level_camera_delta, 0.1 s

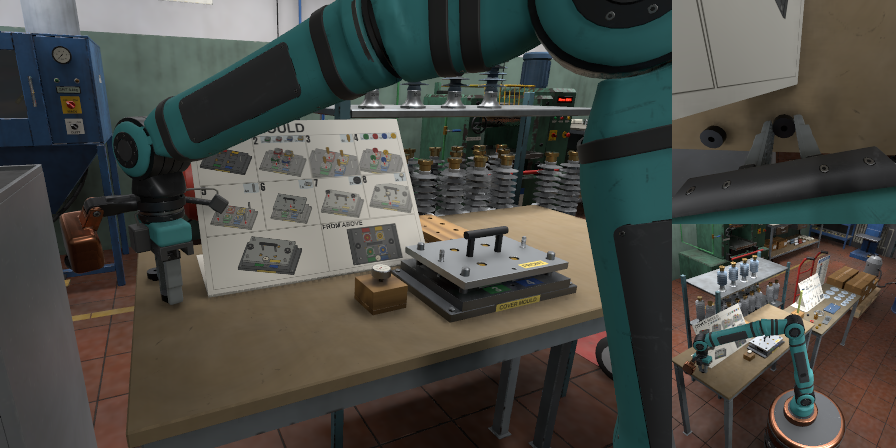R -254 298 594, 0 100 0, 62 0 -78, 29. Base. Camera 315, 0 30 95, 100 -1 0

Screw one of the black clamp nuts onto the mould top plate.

R501498501500500500493
